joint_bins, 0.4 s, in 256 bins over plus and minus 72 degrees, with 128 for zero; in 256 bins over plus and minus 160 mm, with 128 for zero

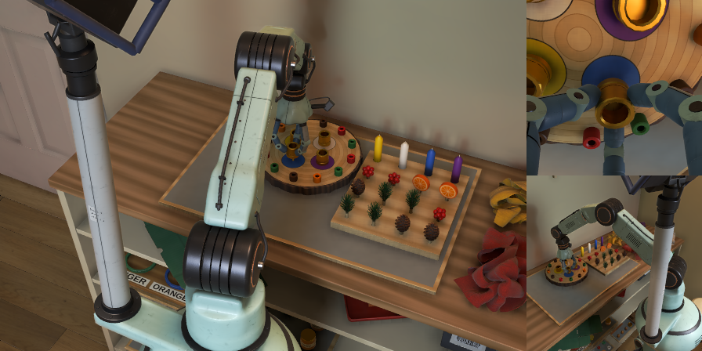R joints -14 47 75 -2 58 -168, 553 139 81, -12 -3 -99, -99 -5 12, 25, tips 0 -21 146, 18 10 146, -18 10 146. Torso joints 296. Base. Camera -690 -456 1258, 64 35 -68, 45 -89 -4

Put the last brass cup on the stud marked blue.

128 130 128 128 126 128 20 128 128 128 128 128 128 128 128 128 128 128 128 128
